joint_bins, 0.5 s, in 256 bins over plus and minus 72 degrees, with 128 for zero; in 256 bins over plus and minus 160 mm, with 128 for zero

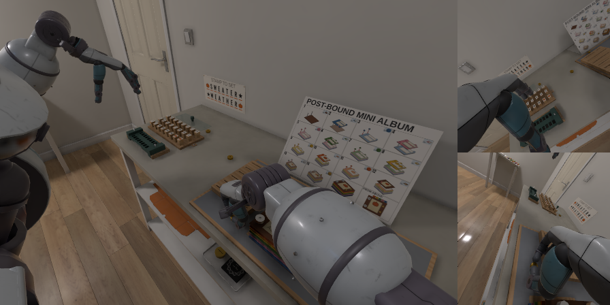R joints 129 53 -97 129 85 -46 3, 574 -27 816, 1 4 -100, 28 96 4, 3, tips 24 40 133, 27 72 136, 9 54 82. L joints 8 78 72 125 89 -98 23, 491 527 1083, 0 0 -100, -100 0 0, 119, tips 21 14 152, 30 -130 154, 6 -130 154. Torso joints 264. Base. Camera 279 -374 1353, 53 65 -55, 76 -65 -3

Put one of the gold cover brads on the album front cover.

136 137 135 121 156 119 103 0 128 130 128 128 127 128 128 130 126 128 128 127 128 128 128 128 255 128 128 128 128 128 128 128 128 128 130 128 128 128
